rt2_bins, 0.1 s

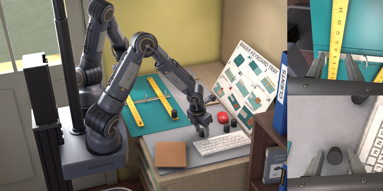R 505 -158 32, 19 9 -98, 43 -90 0, 44. L 256 271 91, 0 -24 -97, 100 1 0, 39. Base. Camera -74 -1531 1111, 19 84 -51, 96 -26 -6

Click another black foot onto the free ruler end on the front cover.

0 128 128 128 128 128 128 245 128 128 128 128 128 128 164 128 128 128
